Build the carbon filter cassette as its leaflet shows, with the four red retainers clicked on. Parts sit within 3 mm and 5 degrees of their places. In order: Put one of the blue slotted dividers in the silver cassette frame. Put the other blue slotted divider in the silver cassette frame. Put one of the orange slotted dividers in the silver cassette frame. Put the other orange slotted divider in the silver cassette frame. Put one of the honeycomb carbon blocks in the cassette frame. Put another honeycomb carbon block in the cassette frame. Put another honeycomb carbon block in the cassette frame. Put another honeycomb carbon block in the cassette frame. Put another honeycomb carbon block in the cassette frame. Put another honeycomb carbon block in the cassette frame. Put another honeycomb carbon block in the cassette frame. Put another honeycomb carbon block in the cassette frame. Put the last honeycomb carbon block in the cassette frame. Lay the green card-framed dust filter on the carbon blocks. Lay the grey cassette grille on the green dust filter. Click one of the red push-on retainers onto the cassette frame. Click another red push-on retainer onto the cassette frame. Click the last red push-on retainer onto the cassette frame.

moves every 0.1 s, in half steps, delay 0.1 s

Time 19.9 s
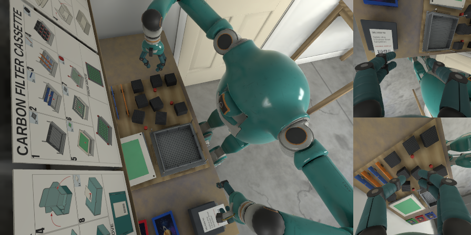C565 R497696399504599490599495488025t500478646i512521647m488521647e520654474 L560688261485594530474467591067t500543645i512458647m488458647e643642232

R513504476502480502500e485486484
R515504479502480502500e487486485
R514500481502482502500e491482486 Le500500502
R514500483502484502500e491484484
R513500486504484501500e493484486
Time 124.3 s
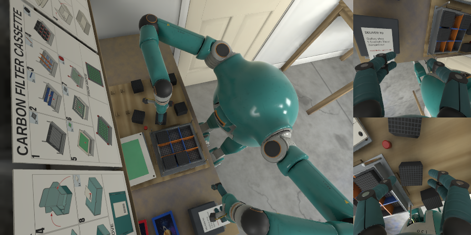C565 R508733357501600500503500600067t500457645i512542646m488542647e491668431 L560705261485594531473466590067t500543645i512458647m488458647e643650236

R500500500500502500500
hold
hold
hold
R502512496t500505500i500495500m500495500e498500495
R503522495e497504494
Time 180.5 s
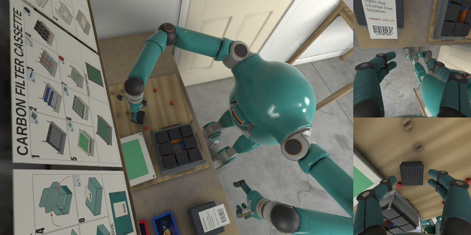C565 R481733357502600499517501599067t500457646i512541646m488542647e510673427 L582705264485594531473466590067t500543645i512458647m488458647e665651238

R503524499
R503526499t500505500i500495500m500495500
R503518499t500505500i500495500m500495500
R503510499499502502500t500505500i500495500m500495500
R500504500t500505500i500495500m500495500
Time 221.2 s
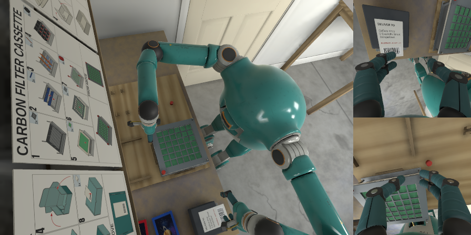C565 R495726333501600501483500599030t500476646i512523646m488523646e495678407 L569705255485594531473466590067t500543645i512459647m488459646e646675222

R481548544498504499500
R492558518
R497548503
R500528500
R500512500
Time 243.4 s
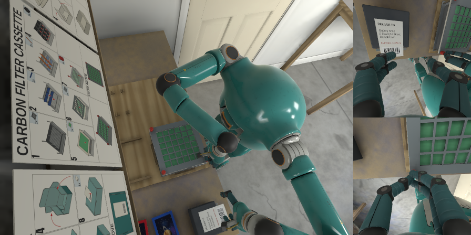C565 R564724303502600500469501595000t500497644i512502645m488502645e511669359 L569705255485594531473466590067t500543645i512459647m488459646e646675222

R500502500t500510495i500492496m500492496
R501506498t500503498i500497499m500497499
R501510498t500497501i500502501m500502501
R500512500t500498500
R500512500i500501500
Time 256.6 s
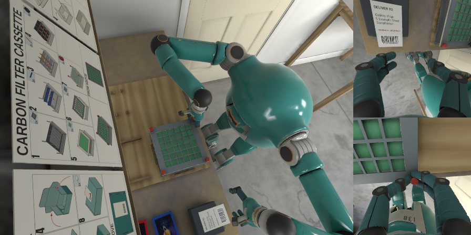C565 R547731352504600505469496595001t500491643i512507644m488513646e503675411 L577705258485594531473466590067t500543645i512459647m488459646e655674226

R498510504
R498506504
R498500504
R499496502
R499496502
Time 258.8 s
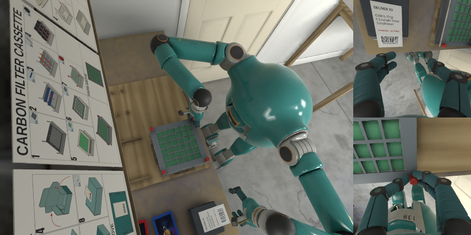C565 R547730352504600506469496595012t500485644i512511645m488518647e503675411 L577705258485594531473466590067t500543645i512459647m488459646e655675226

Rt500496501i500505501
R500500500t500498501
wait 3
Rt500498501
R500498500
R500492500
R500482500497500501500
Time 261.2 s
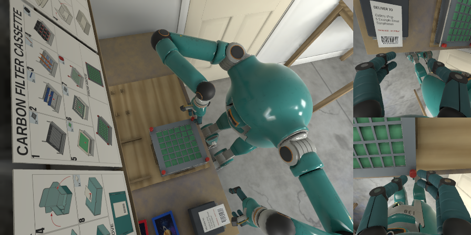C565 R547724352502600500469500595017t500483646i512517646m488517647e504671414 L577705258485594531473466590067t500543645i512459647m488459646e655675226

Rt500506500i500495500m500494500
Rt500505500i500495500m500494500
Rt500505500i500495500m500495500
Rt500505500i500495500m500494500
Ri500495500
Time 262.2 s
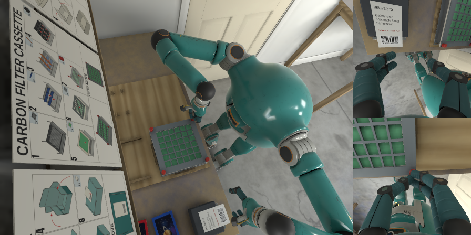C565 R547724352502600500469500595000t500497644i512504645m488503646e504671414 L577705258485594531473466590067t500543645i512459647m488459646e655675226

R501502498498500499500t500514492i500490495m500488494
R502506496t500506496i500495498m500495497e499498502
R501510498t500500499i500500501m500499500
R501510498t500498500i500502501m500501500
R500510500t500499500
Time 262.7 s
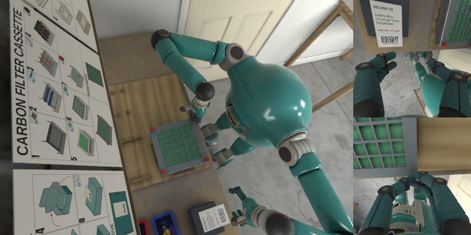C565 R548725352502600499469501595000t500498643i512504645m488503646e504671414 L577705258485594531473466590067t500543645i512459647m488459646e655675226

R500512500t500499500m500501500
R500514500
R500516500i500502501
R502520501500500500500
R500524500
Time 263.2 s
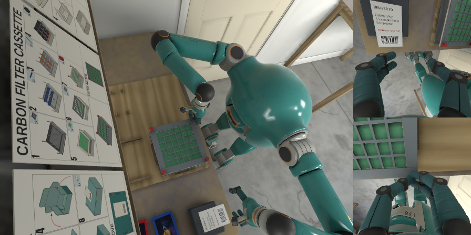C565 R548727352502600499469501595000t500496644i512503644m488502645e504672414 L577705258485594531473466590067t500543645i512459647m488459646e655675226

R500526500
R498528499t500503499i500502502m500500501
hold
R497524501t500503500i500501503
R497518501m500499500
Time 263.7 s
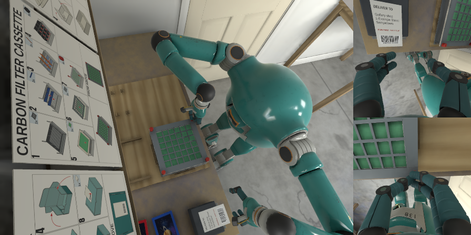C565 R548727352501600498469502595000t500496643i512503642m488502645e504673414 L577705258485594531473466590067t500543645i512459647m488459646e655675226

R497514501t500502500
R497510501t500503499
R499504502t500504500i500500502
R500500500m500498500
R500496500t500505499i500499501m500497499
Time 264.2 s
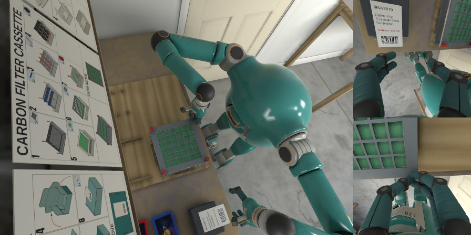C565 R548727352502600499469502595000t500496644i512503644m488503645e504673414 L577705258485594531473466590067t500543645i512459647m488459646e655675226

R499494502t500506498i500498500
R499490502m500496498
R498488499t500504498i500497499
R499488497
R500492500
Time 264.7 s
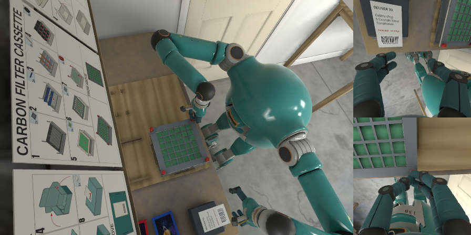C565 R548725352502600499469501595000t500498645i512504646m488503646e504671414 L577705258485594531473466590067t500543645i512459647m488459646e655675226

Rt500505497i500496498m500495498
Rt500506497i500495498m500494498
Rt500504498i500497499m500496498
Rt500499500i500500501m500499499
Ri500501500m500500499
hold
Rm500499500
Ri500499500
R500506500i500499500
R500510500
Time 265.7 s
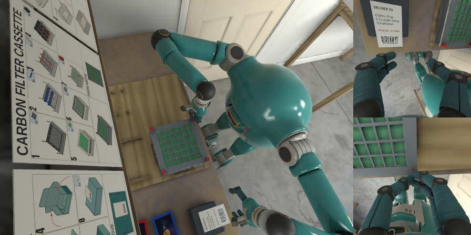C565 R548724352502600499469501595000t500496644i512505646m488504646e504671414 L577705258485594531473466590067t500543645i512459647m488459646e655675226

R500512500
R501512498
R500512500
R500512500
R500514500
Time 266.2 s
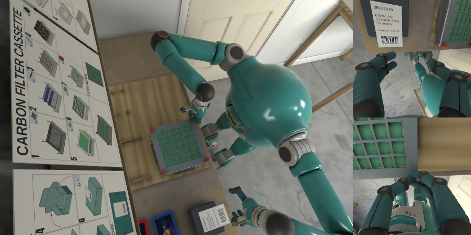C565 R548727352502600499469502595000t500496645i512504645m488503646e504673414 L577705258485594531473466590067t500543645i512459647m488459646e655675226

R500518500
R500522500i500501501m500501500
R500526500t500510495i500494499m500493497
R498530499t500506497i500497500m500496499
R498534499t500504499i500499502m500498500
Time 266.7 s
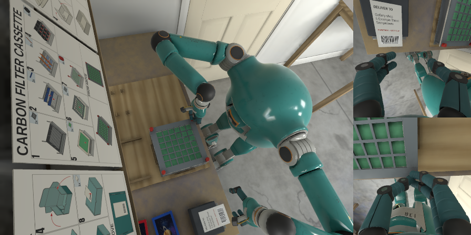C565 R548727352501600498469502595000t500497644i512503643m488502645e504673414 L577705258485594531473466590067t500543645i512459647m488459646e655675226

R498536504
R497500501501500498500i500501502
R497500503
Rt500505498i500499500m500496498
hold
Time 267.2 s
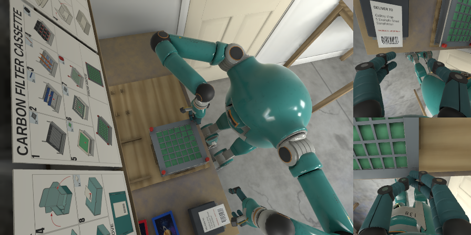C565 R548727351502600498469502595000t500497645i512502645m488502646e504673414 L577705258485594531473466590067t500543645i512459647m488459646e655675226

Rt500506497i500497499m500496498
Rt500507497m500495498
R499498502502500501500t500508496i500496499m500494498
R501480503t500509496
R501466503t500508496
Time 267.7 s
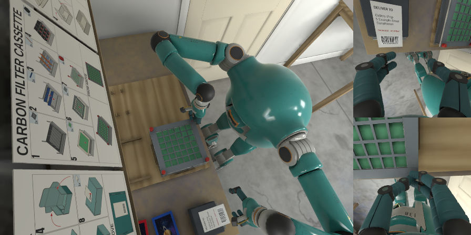C565 R548727352501600499469501595000t500497644i512503645m488502646e504673414 L577705258485594531473466590067t500543645i512459647m488459646e655675226

R500474500t500506497i500497498m500495497
Ri500497499m500495498
Rt500507497i500496498m500495497
Rt500509496i500494498m500493497
Rt500508496
Rt500507496i500495498m500494497
Rt500502498i500499499m500498498
Rt500499500i500502501m500501500
Rt500499500
hold
Rt500499500i500502500
Rt500492501i500508501m500507501
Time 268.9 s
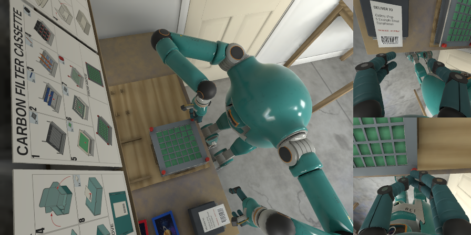C565 R548722352501600499469502595000t500496644i512504646m488504646e504670414 L577705258485594531473466590067t500543645i512459647m488459646e655675226

Rt500483501i500516501m500516501
Rt500480501i500518501m500520501
hold
Rt500493500m500508500
Rt500498500
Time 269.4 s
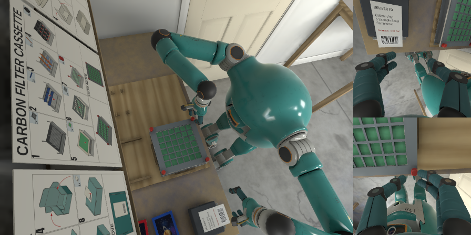C565 R548722352501600499469502595027t500477646i512521647m488521647e504670414 L577705258485594531473466590067t500543645i512459647m488459646e655675226

hold
R499502502501500498500t500501500i500499500m500499500
R497508503i500499500
R497518503
R498530504
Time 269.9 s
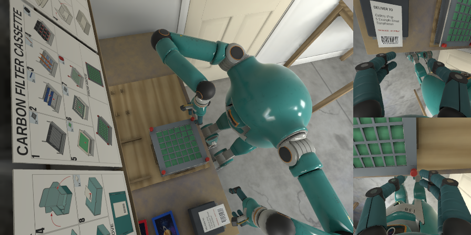C565 R547724352502600499469501595030t500476646i512523647m488523647e504671414 L577705258485594531473466590067t500543645i512459647m488459646e655675226

R499534502
R499526502
R500512500
R500504500502500501500
hold
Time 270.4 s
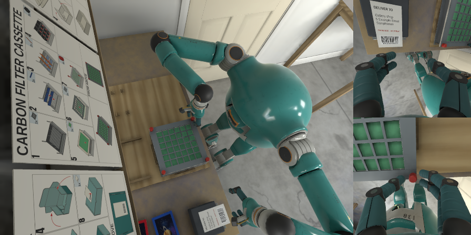C565 R547730352502600499469501595030t500476646i512523647m488523647e503675415 L577705258485594531473466590067t500543645i512459647m488459646e655675226

hold
Rt500505500i500494500m500494500
hold
Rt500505500i500494500m500494500
Rt500505500i500494500m500493500
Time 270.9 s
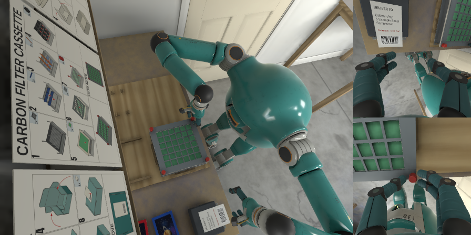C565 R547730352502600500469501595021t500480646i512518647m488518647e503675414 L577705258485594531473466590067t500543645i512459647m488459646e655675226

Rt500505500i500494500m500494500
Rt500505500i500494500m500493500
Rt500505500i500494500m500493499
Rt500502499i500497499m500497499
Rt500510495i500492496m500492496
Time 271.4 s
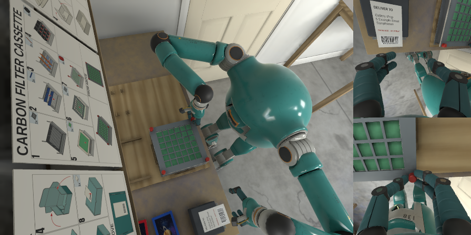C565 R547730352502600500469501595010t500485646i512512648m488511648e503675414 L577705258485594531473466590067t500543645i512459647m488459646e655675226

Rt500518491i500487493m500486493
R500500500t500521489i500485493m500484492
R500498500
hold
R500496500t500519491
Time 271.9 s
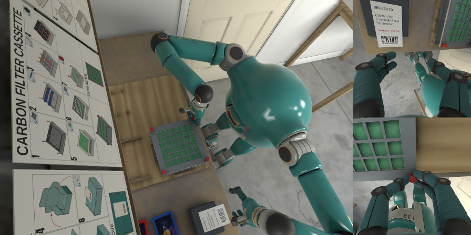C565 R547729352502600500469501595006t500487644i512510646m488510646e503675414 L577705258485594531473466590067t500543645i512459647m488459646e655675226

Ri500485493
hold
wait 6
R500494500t500522489i500482492m500482492
R500486500t500527485i500479489m500478489
R498482499t500528484i500478488m500477488
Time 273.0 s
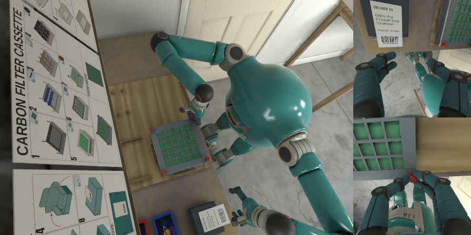C565 R547728353502600500469501595005t500487644i512510646m488510646e503675414 L577705258485594531473466590067t500543645i512459647m488459646e655675226

R500482500
R500490500i500477488
hold
R500500500
hold
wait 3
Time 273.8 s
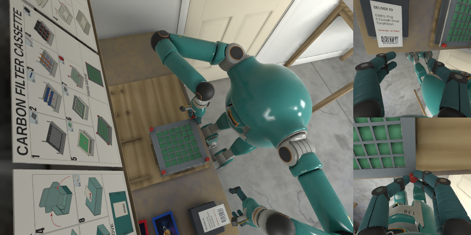C565 R547725352502600500469501595005t500488644i512510646m488510646e504673414 L577705258485594531473466590067t500543645i512459647m488459646e655675226

R501502498507500499500
R502506496519500497500
R500506496519500497500
R499506497
R500508500503500499500e499500497
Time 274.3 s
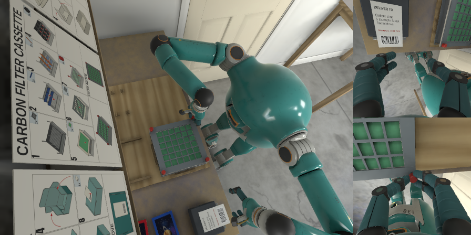C565 R547726352504599510469491595005t500488644i512510646m488510646e504673409 L577705258485594531473466590067t500543645i512459647m488459646e655675226

R499510502e499500502
R500510500 L500500500
R500510500
R500512500
R500512500
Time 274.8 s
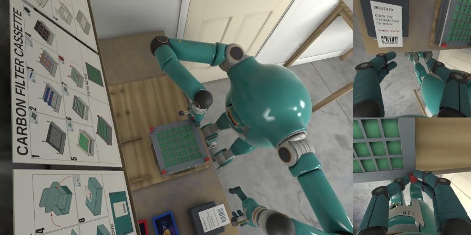C565 R547729352504599511469491595005t500488644i512510646m488510646e503674408 L577705258485594531473466590067t500543645i512459647m488459646e655676226

R500512500
R500512500
R500516500
R499518502t500526486
R499520502
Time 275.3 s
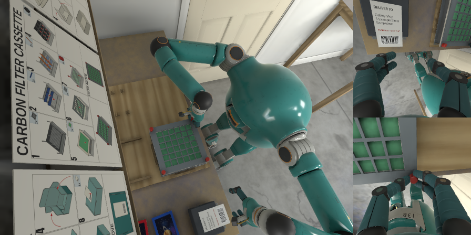C565 R547731352504599510469491595003t500489643i512510646m488509646e503675408 L577705258485594531473466590067t500543645i512459647m488459646e655676226

R499524502
R499526502
R498522504
R498516504
R498510504
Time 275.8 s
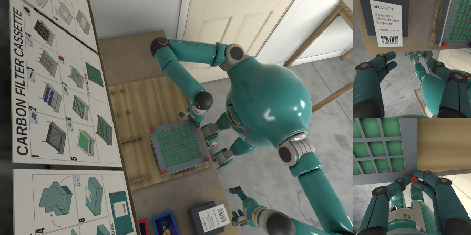C565 R548731352503599510469492595003t500490643i512511645m488509646e503676408 L577705258485594531473466590067t500543645i512459647m488459646e655676226

R498506504
R498502504
R498498504
R498496504
Rt500526485i500477489
R499498502
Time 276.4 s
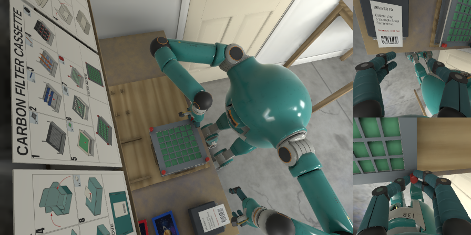C565 R548731352504599510469491595004t500489644i512511646m488509646e503675408 L577705258485594531473466590067t500543645i512459647m488459646e655676226

hold
R500500500500500500500
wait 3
Rt500525486i500478489m500479489
Rt500512494i500489495m500489495
Rt500499500i500500501m500500501
Rt500498500i500501500m500501500
Rt500498500i500502500m500502500
Rt500497500i500504499m500503499
Rt500490501i500510500m500511500
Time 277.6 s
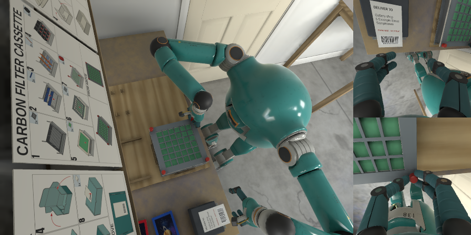C565 R548730352504599510469491595008t500487644i512513647m488512647e503675408 L577705258485594531473466590067t500543645i512459647m488459646e655676226

Rt500487501i500512499m500513499
Rt500486502i500509500
Rt500487502i500503500m500504500
R500502500t500489502
R500490500m500499500
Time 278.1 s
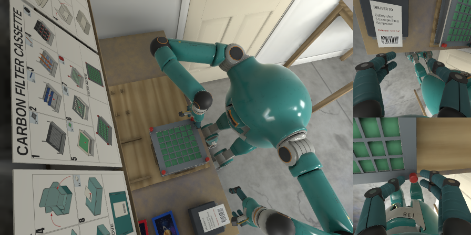C565 R548730352504599510469492595031t500476644i512524646m488524646e503675408 L577705258485594531473466590067t500543645i512459647m488459646e655676226

R497470501m500499500
R484452513t500500501
R464444528497500501500t500507500
R446450547493500501500
R432458558491500501500t500506499
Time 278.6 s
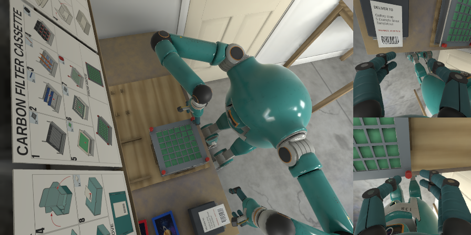C565 R544721355503600509469492595036t500470646i512524646m488523646e504670414 L577705258485594531473466590067t500543645i512459647m488459646e655676226

R427466565493500501500
R425468564493500501500
R432470558495498502500t500501500
R442472551495498502500
R456480538
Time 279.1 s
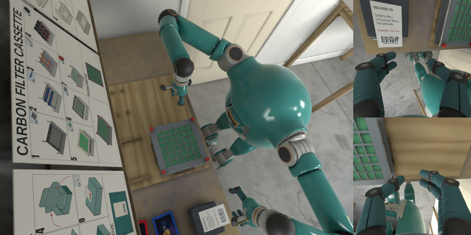C565 R524712371502600502468499595031t500476645i512524646m488523646e512668443 L577705258485594531473466590067t500543645i512459647m488459646e655676226

R469488526497502501500
R484494513
hold
hold
R500500500
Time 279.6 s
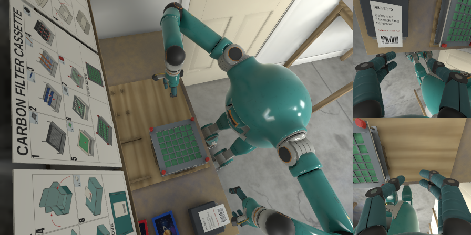C565 R517708377502600499469501595030t500476645i512524646m488523646e516667451 L577705258485594531473466590067t500543645i512459647m488459646e655676226

hold
hold
hold
hold
hold
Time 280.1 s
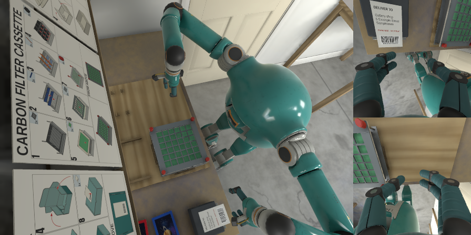C565 R517708377502600499469501595030t500476645i512524646m488523646e516667451 L577705258485594531473466590067t500543645i512459647m488459646e655676226

hold
hold
hold
hold
hold
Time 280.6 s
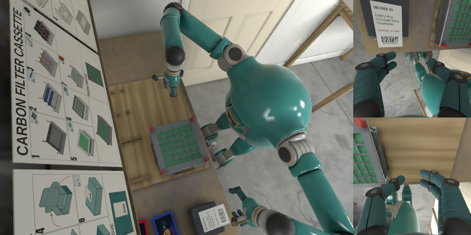C565 R517708377502600499469501595030t500476645i512524646m488523646e516667451 L577705258485594531473466590067t500543645i512459647m488459646e655676226

done
